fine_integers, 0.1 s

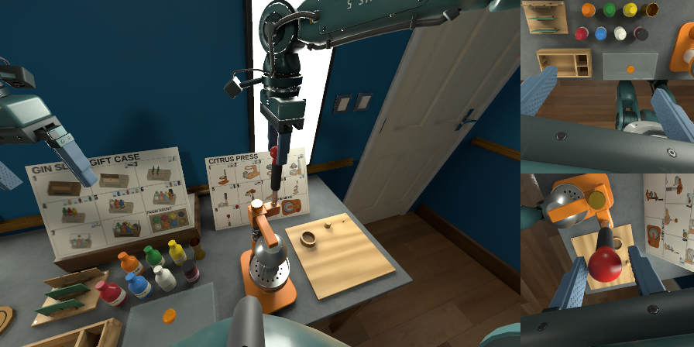R 448 -61 422, 1 0 -100, 98 22 1, 48. L 349 320 443, 1 0 -100, 0 -100 0, 110. Base. Camera 116 -5 617, 80 -4 -60, -6 -100 0
44767,-6093,42244,19577,24474,32,4798,34943,32008,44288,31405,10,110,11000,0,0,0

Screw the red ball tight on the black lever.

44662,-6186,44745,19576,24477,28,4798,34930,32014,44290,31404,10,112,11000,7,1,0
